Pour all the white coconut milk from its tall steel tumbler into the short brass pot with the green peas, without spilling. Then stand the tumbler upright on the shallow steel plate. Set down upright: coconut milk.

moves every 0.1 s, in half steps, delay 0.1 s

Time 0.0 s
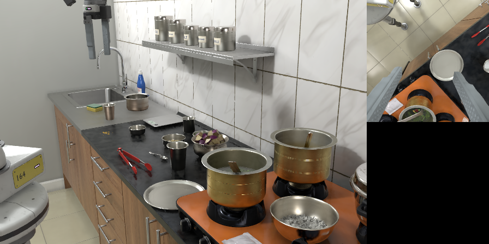C517 R441533543500600500529500596080e376468487

hold
R503502506501498499500
R508506511501496496500
R516516524501490493500
R524526538503484489500
R534540554504478484500
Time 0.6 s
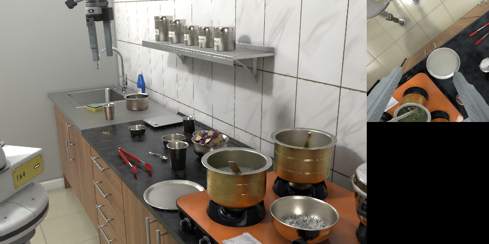C517 R443536547503600501525498597080e377468488

R541552566506472480500
R545562573507470479500
R547570575507470479500
R544574575506470477500
R543578573507470476500
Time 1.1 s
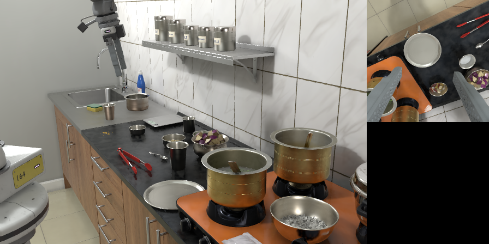C517 R455553566521597509497491600080e386471498

R540582571508470477500
R540584568507470479500
R538586564507472479500
R537590562507472479500
R535590558508472480500
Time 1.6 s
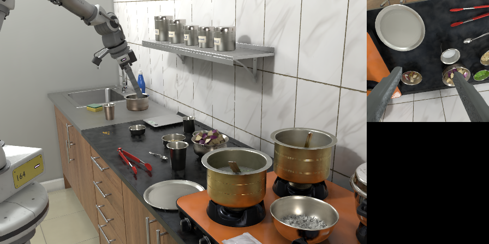C517 R464572582533592520472489595080e394475507

R533594555506472480500
R531596554506474480500
R528596551507474479500
R528598548508474480500
R527600544507472482500
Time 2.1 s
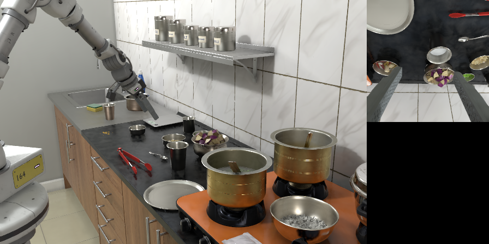C517 R472597596542584534448491585080e404485522

R526600540506474480500
R524600535506474480500
R518592533506476480500
R518582524506480483500
R513560516504484487500
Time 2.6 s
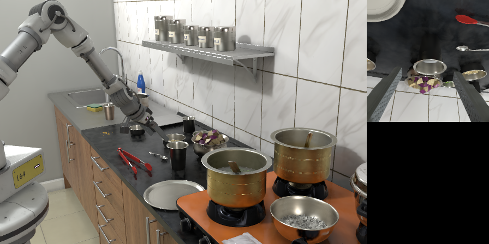C517 R478624606545575549428498570080e405508548

R510538510503490492500
R506520503501494496500
hold
hold
hold
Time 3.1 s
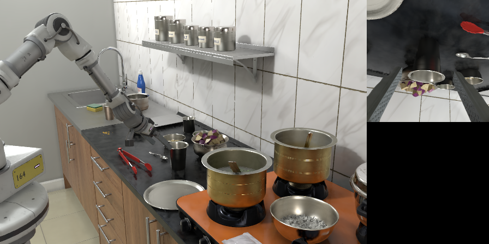C517 R479629607545572552424500565080e406514551

R501502501
R504510504
R510520510501500499500
R518536521506500494500
R525552531508500492500
R533558541514500489500
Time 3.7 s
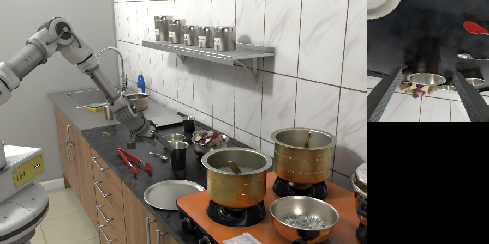C517 R482635610547570554424500565080e407523556

R538556544516500487500
R541550544511500489500
R538540544507500493500
R534530537
R528524531
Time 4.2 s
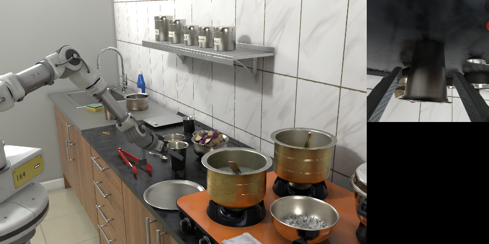C517 R491647621552561560424500565080e410543561

R523516528
R521514524
R518510521
R516510516
R510504510
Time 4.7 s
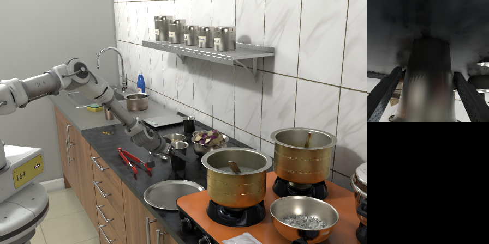C517 R497651628552561560424500565080e415550559

R503502503
hold
R499498501501500499460
R500500500501500499460
R500502500500500500460
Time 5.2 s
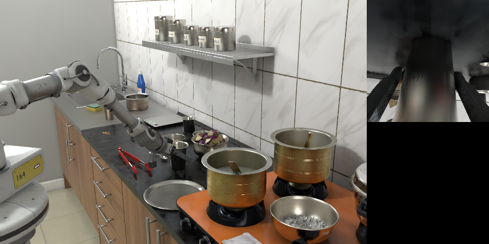C517 R498652629552560560424500565069e415551560

R501502499500500500490
R500502497500500500490
R499502499500500500490
hold
R500502500
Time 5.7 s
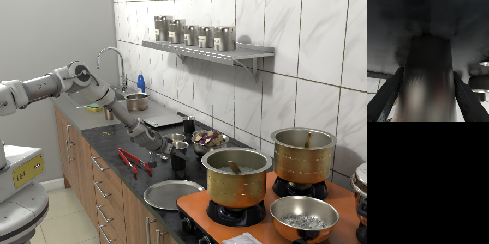C517 R498652629552560561424500565069e415551560

hold
hold
hold
R500490500
R500476500
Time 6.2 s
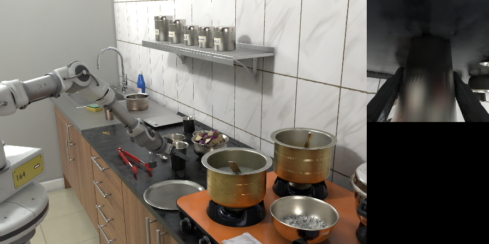C517 R498652629552560560424500565069e415551560

R501446499e494454497
R503422497e493430490
R504398493500502500500e494410483
R508388486500506500500e496404476
R513386476500510500500e489406475
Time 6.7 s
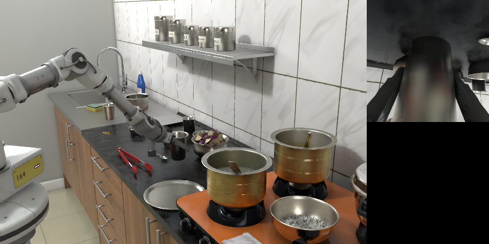C517 R498634627553560560425500566069e413533557

R518388465500516500500e482412473
R524394453500522500500e473420476
R530400442500528500500e469430480
R537410429500534500500e463442486
R541422417500538500500e465456490
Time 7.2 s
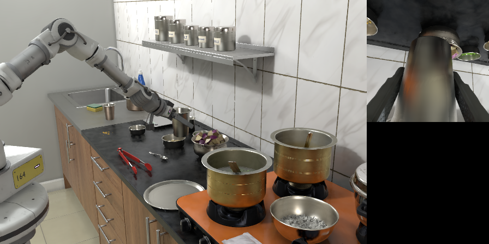C517 R504608616563560549438500579069e406513551

R547434405500540500500e469468494
R549446400500538500500
R549458397500536500500
R549466394500534500500
R551474390500532500500
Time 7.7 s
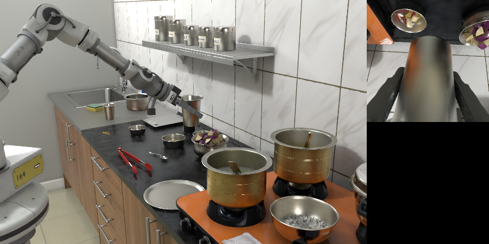C517 R515594594574560528464500593069e402507549

R551480390500528500500
R551484390499524499500
R549488391499522499500
R551492390500518500500
R549494394500514500500
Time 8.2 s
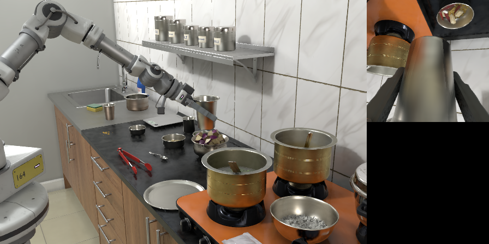C517 R529589563579560508490500599069e409505543

R549496391500512500500
R547500397500510500500
R542500409
R537500421500502500500
R525498443
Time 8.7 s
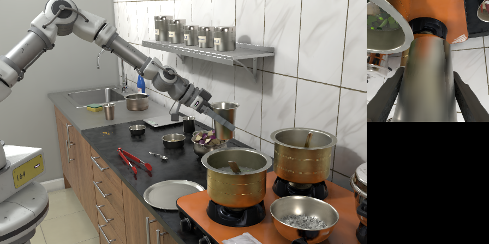C517 R541589537580560502498500600069e421502531

R516500465
R507498484
hold
hold
hold
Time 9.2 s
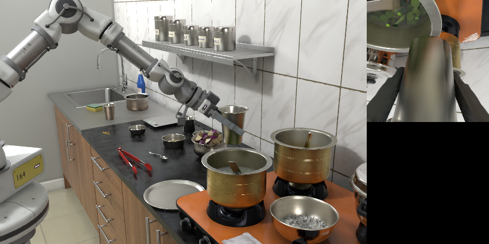C517 R544589530580560502498500600069e423501527

R500498503506502500500
R500496506511502500500
R500496511523500500500
R499496516531498500500
R499496516537500500500e520484446
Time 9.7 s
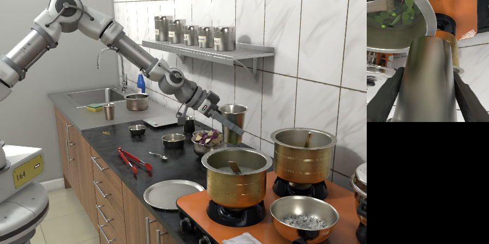C517 R544589532580560508499489599069e426499521

R499496518538500499500e521488445
R499500518538500499500e524492445
R501500513537500500500e525496446
R500500511533498499500e523500452
R499500510528498500500
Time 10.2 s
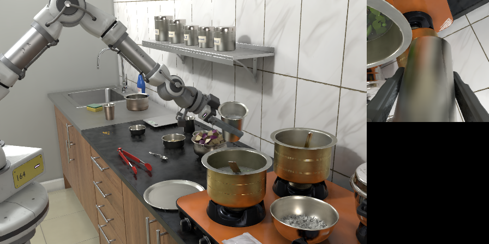C517 R544589536580553527499457590069e431497508

R499500507524500499500
R499498504523500500500
R499500504520500500500
R500498503520500500500
R500500503518500499500
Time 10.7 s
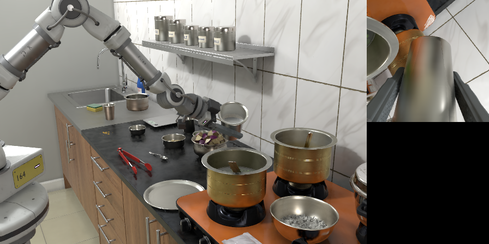C517 R544589538580546537498439580069e435498501

R500500503517500500500
R500500500517500500500
R499500501520498500500
R499500499520500500500
R499500499518500499500
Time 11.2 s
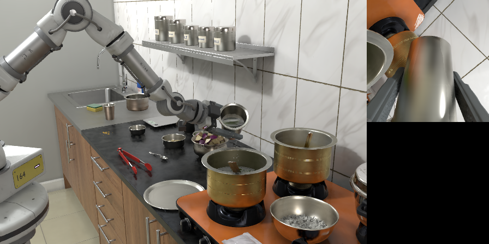C517 R544589538580539545498427568069e438501495

R500498500518500499500
R500500497518500501500
R500500497518500501500
R499500496518500499500
R499500496518498499500
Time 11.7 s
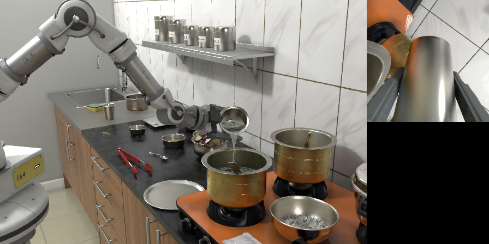C517 R544589538581532550498417556069e441503490

R499500496520498500500
R500500494520500500500
R500498494518500499500
R500498494517500500500
R500498494518500499500e510514490
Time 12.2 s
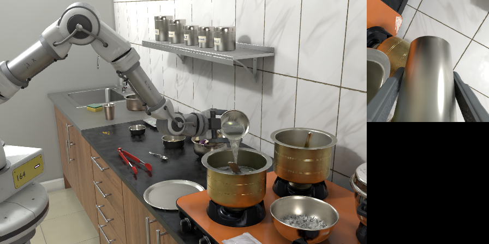C517 R544589536581522555497409541069e444507485

R500496494518500499500
R499496493520500500500
R500494492518500501500
R500492492517500500500
R500490492518500499500
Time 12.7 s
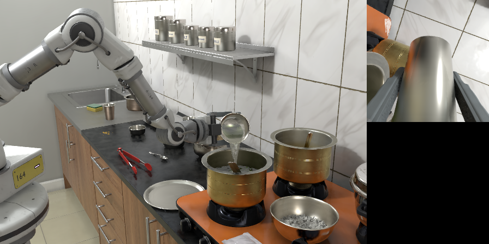C517 R544588535581513558497403525068e446510481

R500492492518500499500
R500490492520500500500
R500488492520500500500
R499486490520500500500
R500484489523500500500
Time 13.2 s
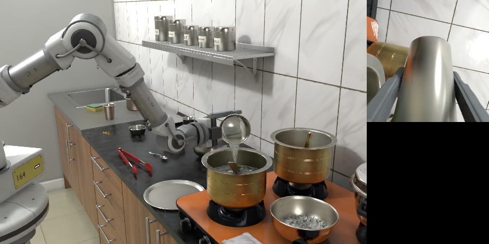C517 R544586532581502559497400509068e448514476

R500480489527500499500
R499478484530500499500
R499476484530500499500
R500476483531500500500
R501476484533500499500
